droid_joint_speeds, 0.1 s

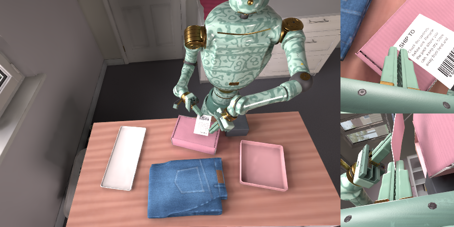R joints -24 2 18 131 -109 54 5, 388 -221 147, 85 52 -6, -6 -2 -100, 0. L joints 88 1 -94 78 -116 58 -13, 494 -171 151, 13 -55 -82, -97 -24 0, 3. Torso joints 314. Base. Camera 1020 -289 1038, -58 -9 -81, -2 100 -9

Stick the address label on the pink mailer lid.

[0.12, 0.04, 0.20, -0.13, 0.05, 0.03, 0.03, 1.00, -0.02, -0.01, -0.01, -0.02, 0.00, -0.01, -0.01, 0.94, 0.008, 0.000, 0.000, 0.00]
